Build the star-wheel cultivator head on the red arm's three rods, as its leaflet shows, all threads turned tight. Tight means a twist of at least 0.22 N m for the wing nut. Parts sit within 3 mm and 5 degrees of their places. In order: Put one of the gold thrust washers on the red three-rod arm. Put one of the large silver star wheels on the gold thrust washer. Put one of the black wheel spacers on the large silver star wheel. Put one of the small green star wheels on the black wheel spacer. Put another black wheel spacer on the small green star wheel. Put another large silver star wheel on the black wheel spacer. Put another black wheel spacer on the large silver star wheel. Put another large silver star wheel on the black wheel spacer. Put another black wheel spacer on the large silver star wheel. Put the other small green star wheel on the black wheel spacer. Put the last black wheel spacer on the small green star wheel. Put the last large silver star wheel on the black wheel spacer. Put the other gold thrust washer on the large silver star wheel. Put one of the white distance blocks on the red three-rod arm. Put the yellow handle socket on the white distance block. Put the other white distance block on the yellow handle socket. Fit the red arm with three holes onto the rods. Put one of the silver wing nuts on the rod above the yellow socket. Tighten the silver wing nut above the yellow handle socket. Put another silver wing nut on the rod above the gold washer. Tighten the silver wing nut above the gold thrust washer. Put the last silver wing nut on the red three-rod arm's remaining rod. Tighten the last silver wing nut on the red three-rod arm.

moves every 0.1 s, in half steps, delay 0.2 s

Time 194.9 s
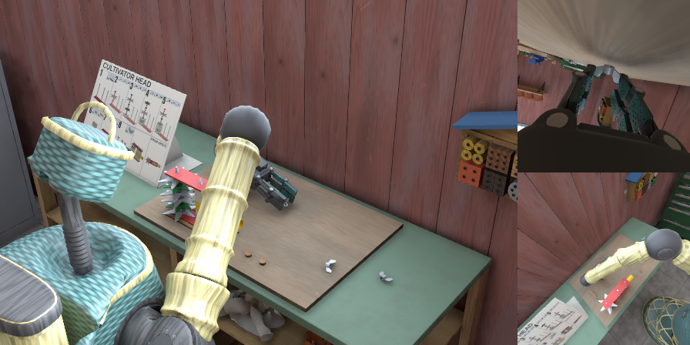C533 R517784659571534438566500575038e493696597

R500508500
R500506500
R500504500
R500504500
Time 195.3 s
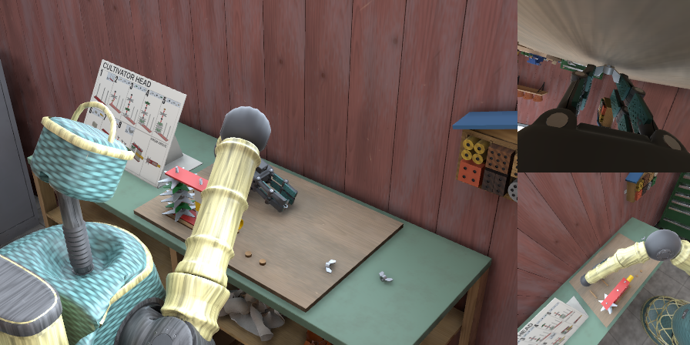C533 R517786659571534438566500575038e493697598

R500504500
R500500500
hold
hold
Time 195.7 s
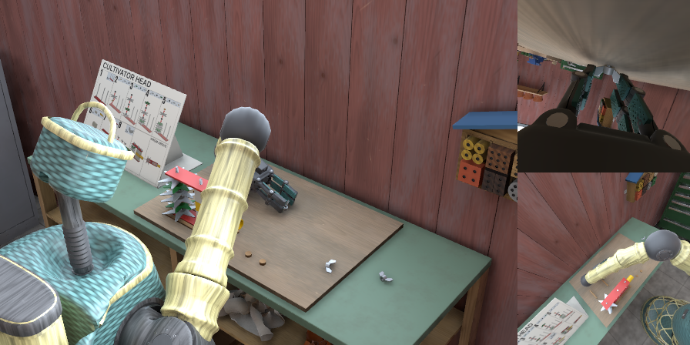C533 R517786659571534438566500575038e493697598

hold
hold
hold
R500498500500500500516
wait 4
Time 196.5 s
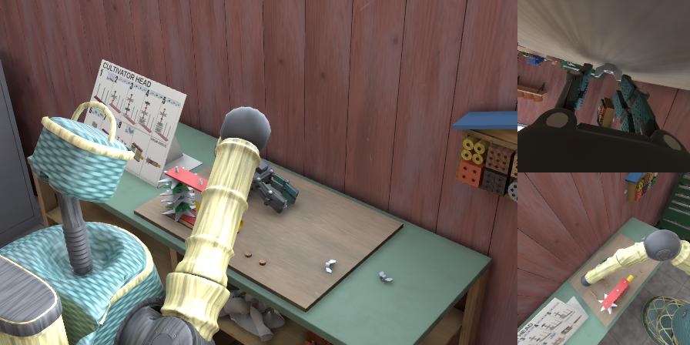C533 R517786659571534438566500575054e493697598

R498500499
hold
hold
R500476500503492504500
R502456501508482511496
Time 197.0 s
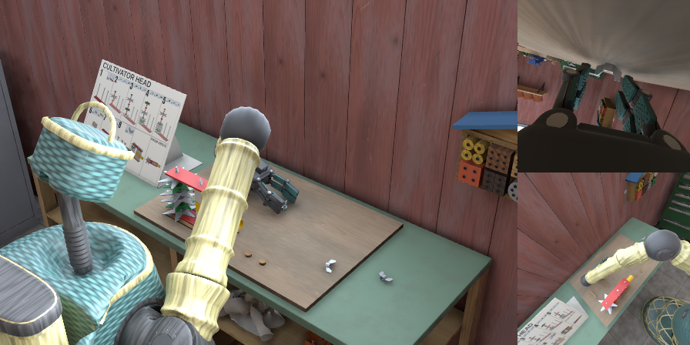C533 R517786659571534438566500575054e493697598

R503460499514464521500e529426441
R502480501518448530494e553420422
R501494503518440539500e573426410
R501498503514438541497
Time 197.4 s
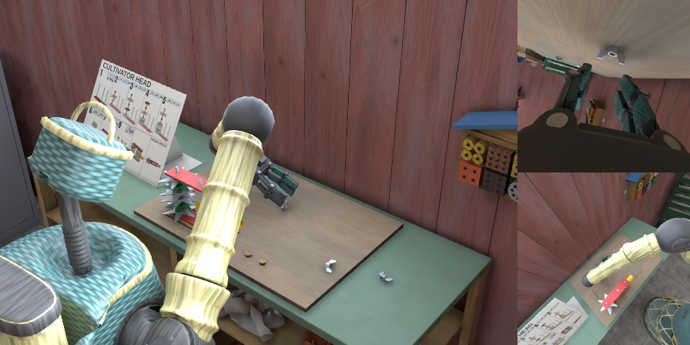C533 R518779659578549461545500589046e499683586

R499500502509436543500e604460401
R499500502503436545496
R500502500499436545500e625504401
R500502500495436545497
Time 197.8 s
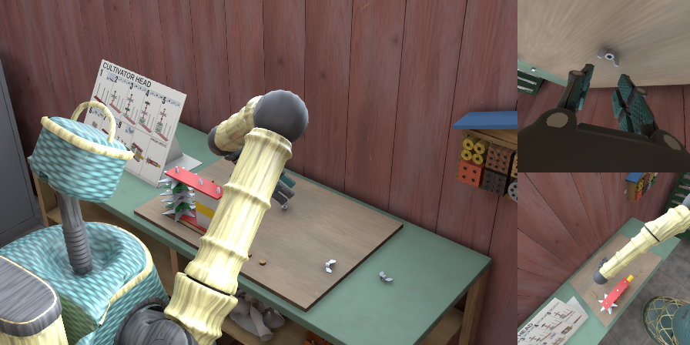C533 R517779660567574501498501600039e520673566

R500502500488436544500
R500502500483436541497e612560433
R500502500478434538500
R500502500474436536496e583578471
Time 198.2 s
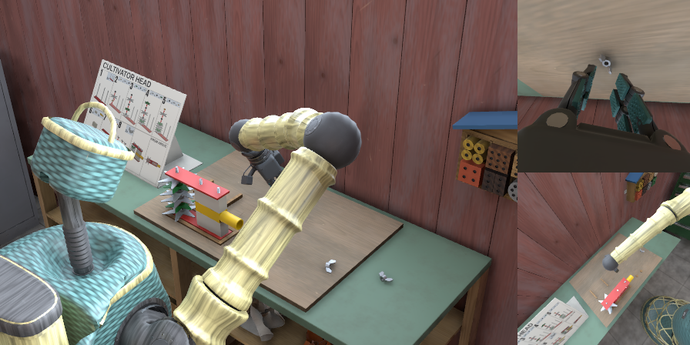C533 R517779660536591519451501587033e544681548

R498502499470438532500
R499504497467440528500
R501510498474452520500
R501514498482468513500e515542519
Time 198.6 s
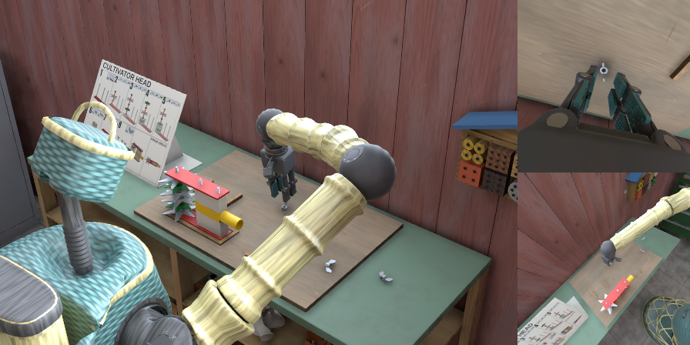C533 R517779659506599508416501555029e557696546

R498510499490484506500
hold
R500500500
hold
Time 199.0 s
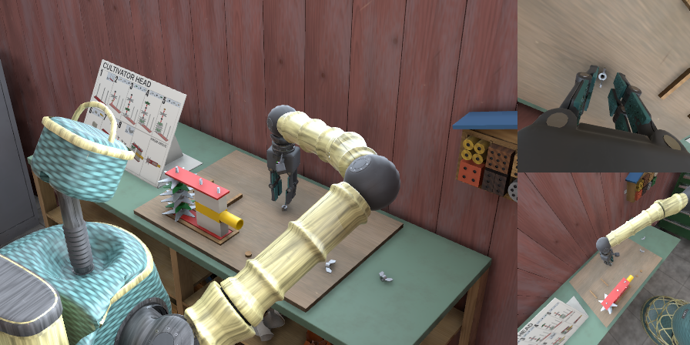C533 R517781659500600500409500541029e559701549

hold
hold
hold
R500520500500492500500
R503538499500484500500
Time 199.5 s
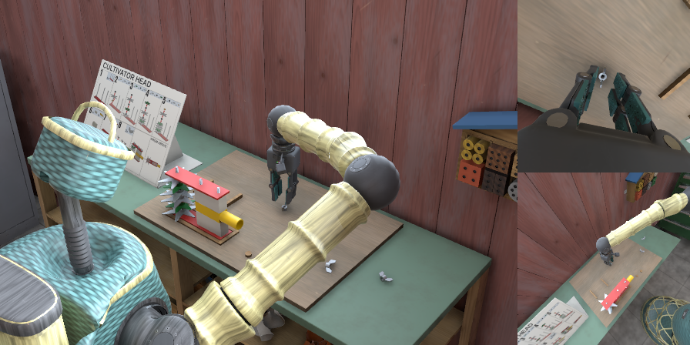C533 R517781659500600500409500542029e559701549

R504544500500488500500
R503534499
R498518499
hold
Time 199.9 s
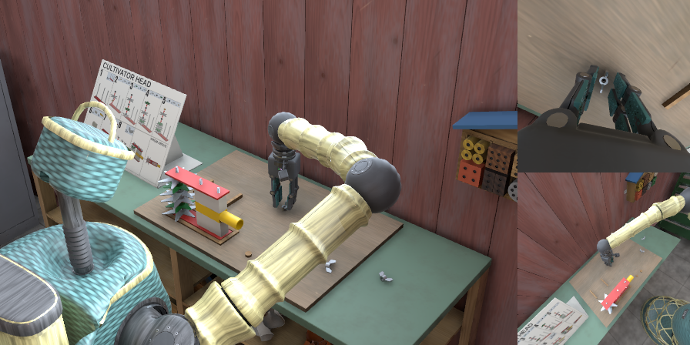C533 R518788659500600500406500534029e560705550

hold
R500500500500500500471
hold
hold
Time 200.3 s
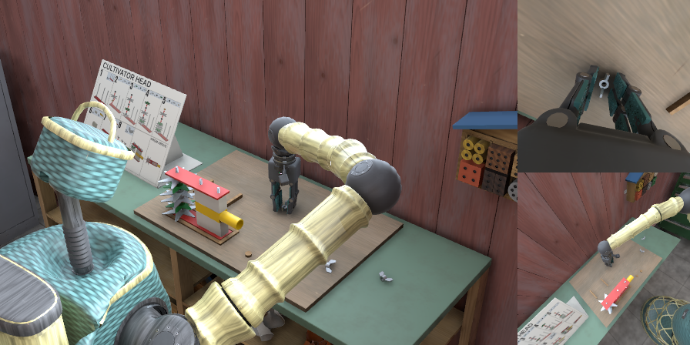C533 R518790659500600500406500534028e560705550

hold
hold
hold
R493474496e499492493
R482446491e496478486
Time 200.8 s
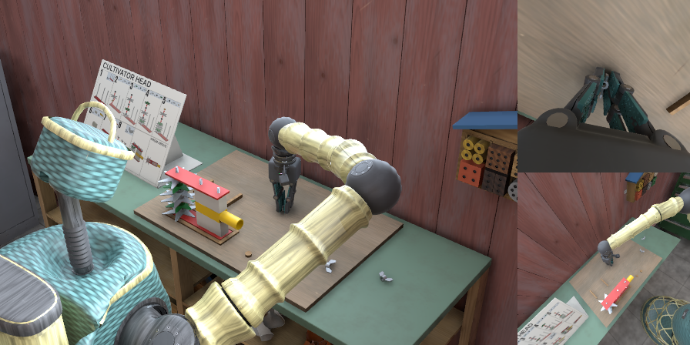C533 R518790659500600500406500534011e561705550

R464426479e490462481
R449418468e485452476
R439414461e482450475
R434414458e481450476
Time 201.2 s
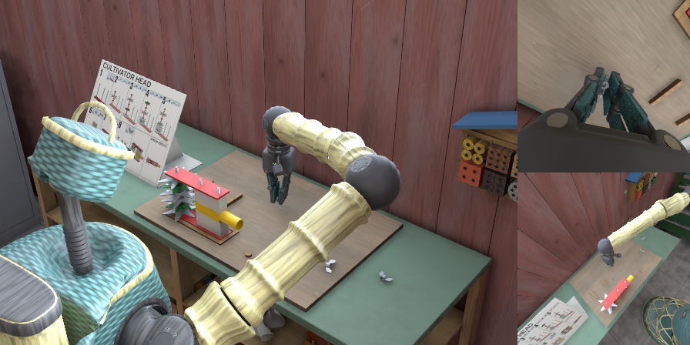C533 R511776655500600500406500534011e559698546

R432416457e478452477
R429416458e477452479
R429422455e475454480
R425430454e474454482
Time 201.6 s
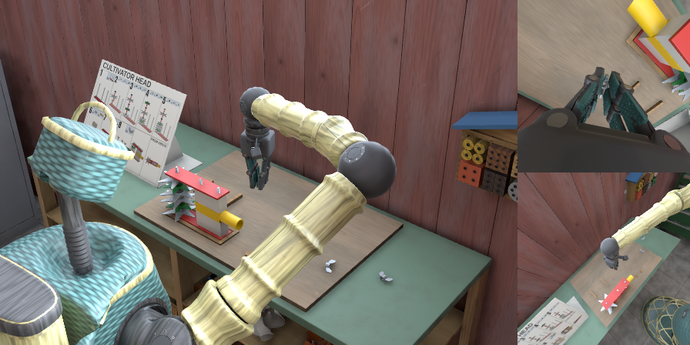C533 R496757645500600500406500534011e554687541

R416452449e473462486
R415476446e475468491
R434504458e485482499
R459520476e493494505
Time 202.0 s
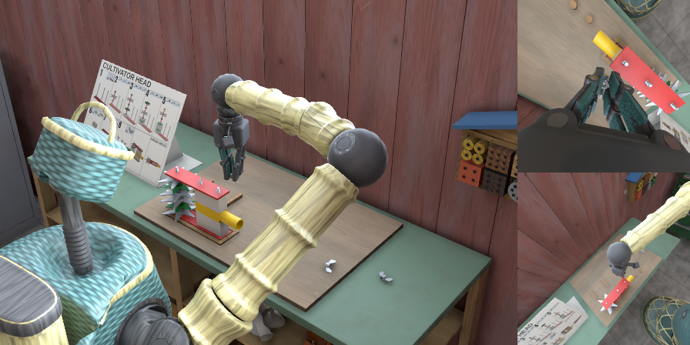C533 R479747634500600500406500534011e548678537

R482520491e499502506
Re501504503
R500500500500500500500
R500500500
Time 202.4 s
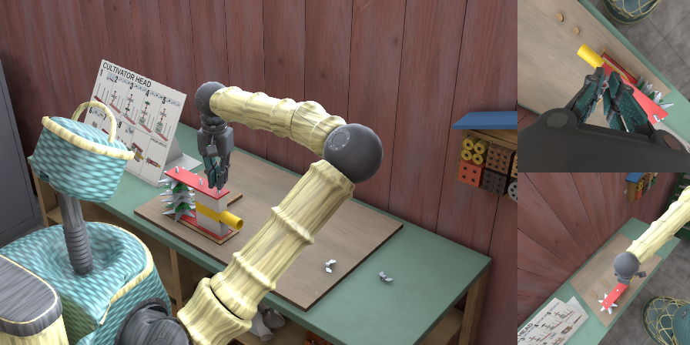C533 R473750631500600500406500534011e547677538

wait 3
R498502499
R497506501
R499510502
R499512502
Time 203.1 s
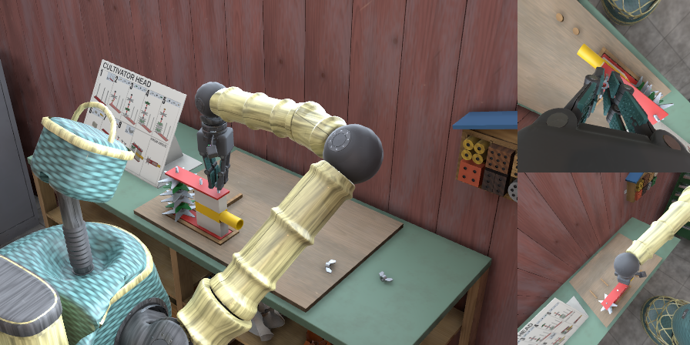C533 R473750631500600500406500534011e547677538

R500512500
R500498500
hold
hold
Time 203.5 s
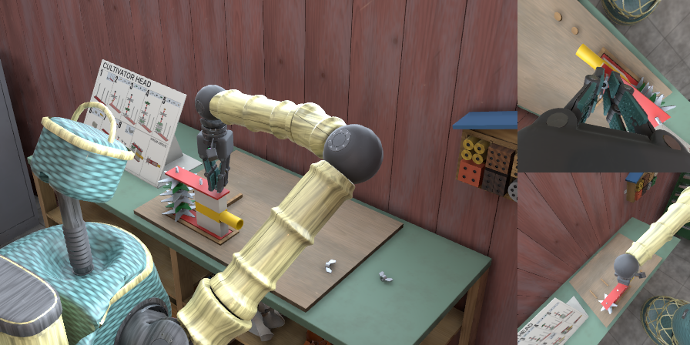C533 R473752631500600500406500534011e547678538

hold
hold
hold
hold
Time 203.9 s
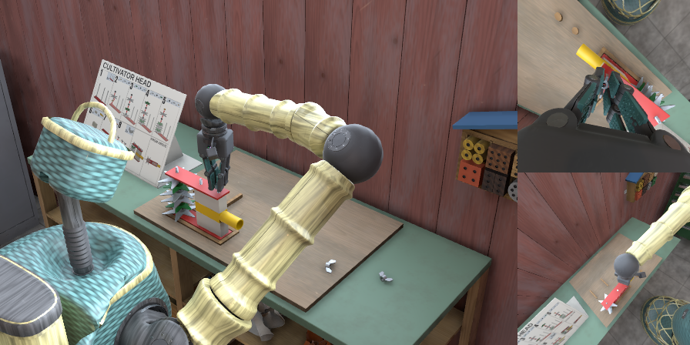C533 R473751631500600500406500534011e547677538

R499502502
R501504503
R499504502
hold
R497504501
hold
R498502499
R499500497
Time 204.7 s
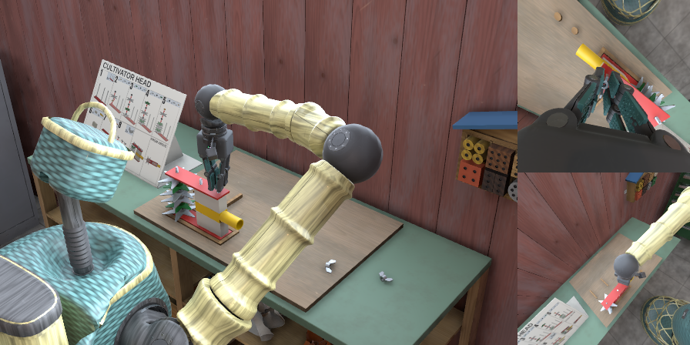C533 R473752631500600500406500534011e547677538

hold
R503498499
hold
R502500501
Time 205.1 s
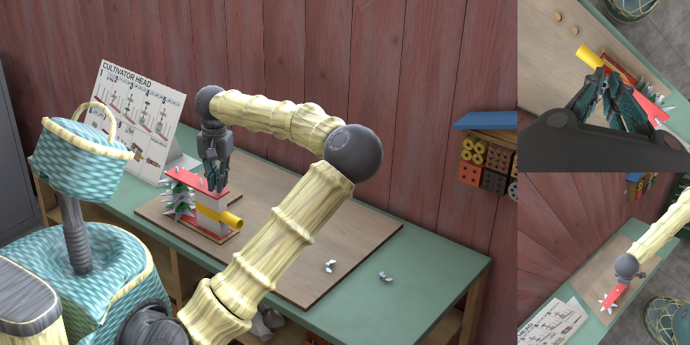C533 R473752631500600500406500534011e547677538

R501500503
hold
R499500502
R497502501
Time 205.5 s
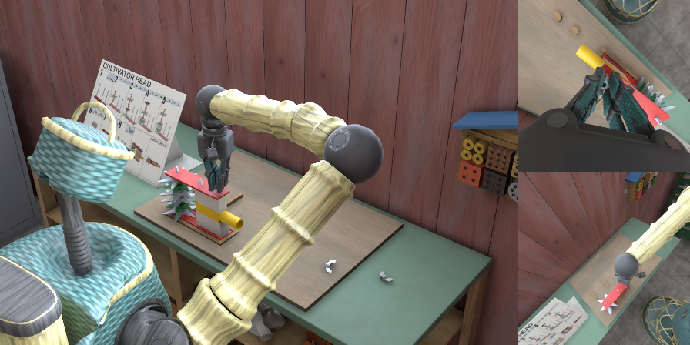C533 R473752631500600500406500534011e547678538

R498506499
R500508500
R500508500
R500508500
R500508500
